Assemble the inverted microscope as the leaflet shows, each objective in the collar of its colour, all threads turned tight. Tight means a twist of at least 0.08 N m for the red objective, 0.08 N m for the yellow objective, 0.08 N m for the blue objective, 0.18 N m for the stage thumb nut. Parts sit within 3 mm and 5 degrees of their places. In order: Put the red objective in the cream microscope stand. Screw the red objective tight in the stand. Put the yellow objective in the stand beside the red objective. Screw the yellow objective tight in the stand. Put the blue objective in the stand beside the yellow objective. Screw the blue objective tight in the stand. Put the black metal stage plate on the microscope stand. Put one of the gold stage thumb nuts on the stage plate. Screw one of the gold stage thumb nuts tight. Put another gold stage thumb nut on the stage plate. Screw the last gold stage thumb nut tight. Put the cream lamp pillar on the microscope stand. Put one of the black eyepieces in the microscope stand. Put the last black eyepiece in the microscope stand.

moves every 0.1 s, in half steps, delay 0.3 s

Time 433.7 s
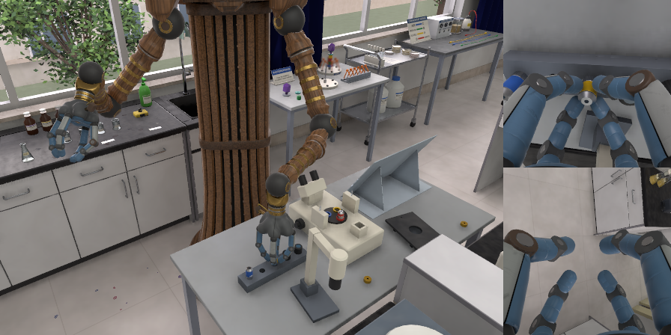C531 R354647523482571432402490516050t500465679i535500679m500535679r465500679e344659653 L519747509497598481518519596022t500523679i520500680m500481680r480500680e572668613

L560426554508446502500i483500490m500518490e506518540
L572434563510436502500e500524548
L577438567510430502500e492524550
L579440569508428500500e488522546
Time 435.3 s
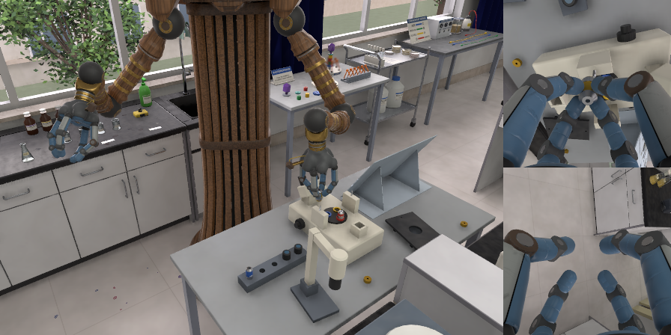C531 R354647523482571432402490516050t500465679i535500679m500535679r465500679e344659653 L565702550512599497405512528018t500521679i519499678m500483678r482499679e604663642

L554568548500452494500e551460538
L535566531500470496500e517488527
L515558517500486498500e495508518
L504550508e488514510
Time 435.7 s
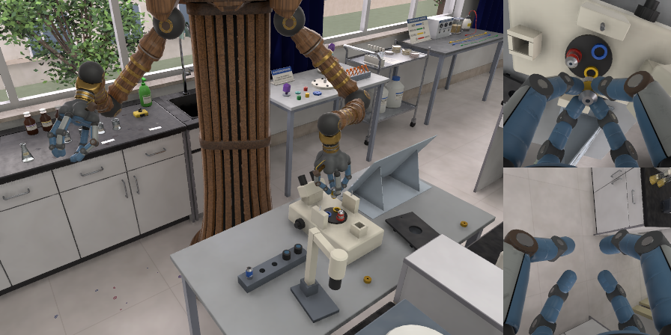C531 R354647523482571432402490516050t500465679i535500679m500535679r465500679e344659653 L579713562517599504403517483018t500521679i519499678m500483678r482499679e616656652

L502530504500500500500e492508504
Le498502500
L500498502
hold
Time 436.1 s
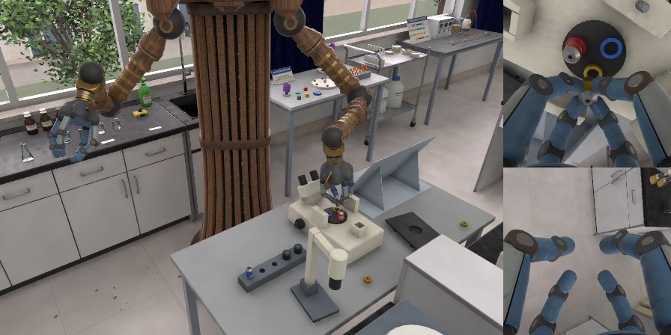C531 R354647523482571432402490516050t500465679i535500679m500535679r465500679e344658653 L584727567518598506407519470018t500521679i519499678m500483678r482499679e616656657

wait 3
L498498502
hold
hold
Lt500486492i484501491r517501491
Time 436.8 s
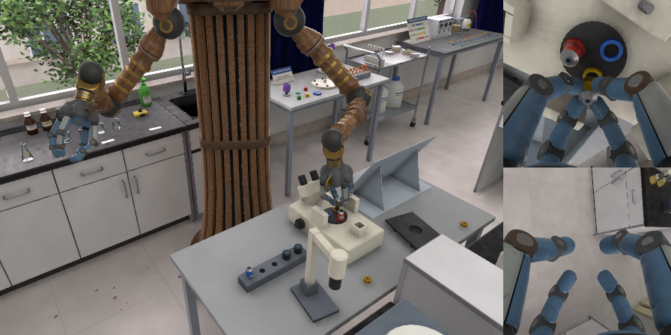C531 R354647523482571432402490516050t500465679i535500679m500535679r465500679e344658653 L584727567518598506407519470018t500521679i519499678m500483678r482499679e616656657

hold
L500502502
L498508502500498500500
L496510504
L496510504
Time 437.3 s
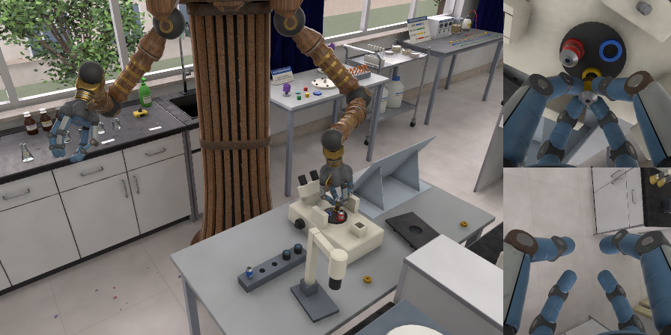C531 R354647523482571432402490516050t500465679i535500679m500535679r465500679e344658653 L584727567518598506407519470018t500521679i519499678m500483678r481499679e616656657

L498508502
L500508502
L500506502
L500504502498500500500
